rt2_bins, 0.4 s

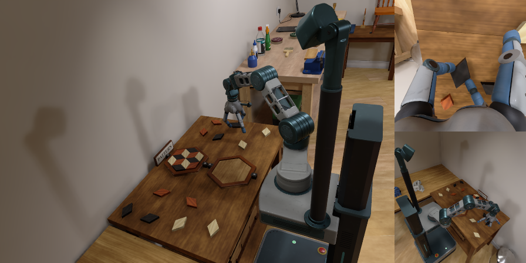R 489 -406 49, 1 0 -100, 66 75 0, 39, tips 0 -28 158, 115 0 146, 0 30 158, -115 0 146. Base. Camera -120 911 968, 47 -70 -54, -87 -47 -16

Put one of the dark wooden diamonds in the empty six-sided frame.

0 108 200 140 130 125 137 217 128 128 128 128 128 128 128 128 128 128 128 128 128 128 128
